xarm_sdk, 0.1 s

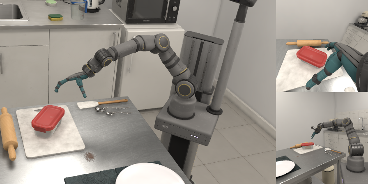R 494 -415 166, 55 12 -83, 17 -98 -3, 81, tips 13 -26 94, 18 104 94, 3 105 95. Camera 1655 250 956, -83 -26 -49, -37 92 13
arm.set_servo_cartesian([494.0, -415.4, 165.8, -177.8, -34.1, 8.8])
arm.set_gripper_position(850)
arm.move_thumb(13.0, -25.5, 94.5)
arm.move_index(18.4, 104.4, 94.3)
arm.move_middle(3.1, 105.3, 95.4)

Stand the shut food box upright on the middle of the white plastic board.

finish()
